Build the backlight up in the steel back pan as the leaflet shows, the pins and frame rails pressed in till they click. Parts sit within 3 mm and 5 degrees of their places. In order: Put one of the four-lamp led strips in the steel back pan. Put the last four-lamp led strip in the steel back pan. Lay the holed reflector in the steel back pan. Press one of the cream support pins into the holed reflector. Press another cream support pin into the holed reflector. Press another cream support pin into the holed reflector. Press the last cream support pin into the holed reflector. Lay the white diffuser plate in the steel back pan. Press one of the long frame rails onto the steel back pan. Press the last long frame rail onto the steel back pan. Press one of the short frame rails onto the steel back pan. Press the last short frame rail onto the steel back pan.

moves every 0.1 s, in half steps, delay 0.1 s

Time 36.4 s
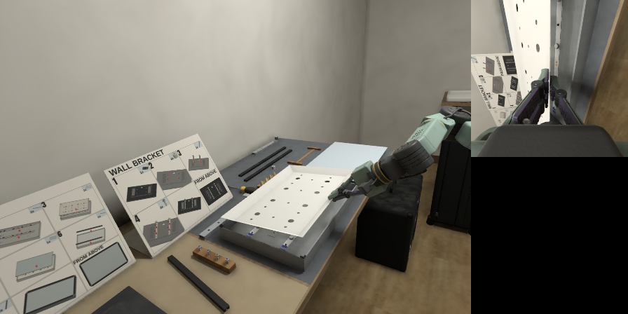C520 R568611444439564547551577461002e673570475

hold
R500504500
R500512502
R500522502
R500526502500502500500
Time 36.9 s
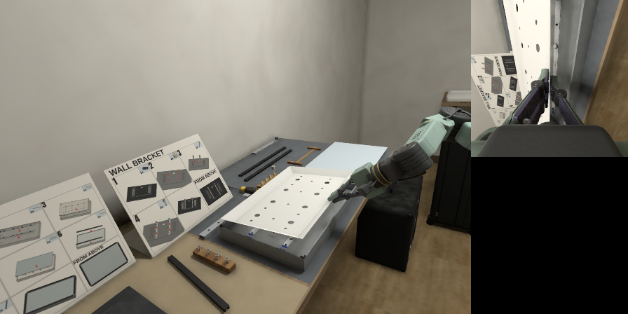C520 R568612444439564547551577461002e672570476

R500524500
R500516500
R502508500
hold
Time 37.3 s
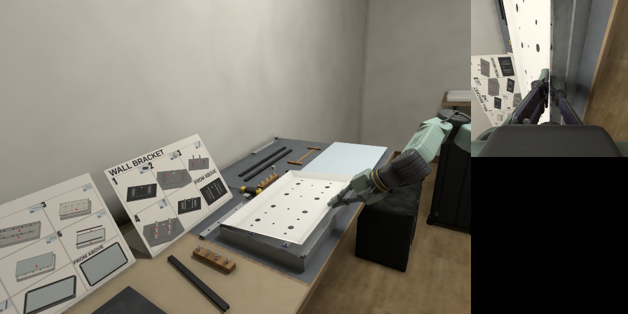C520 R568617444440564547550577461002e672572476

hold
hold
R498504500
R498512500
R500516500
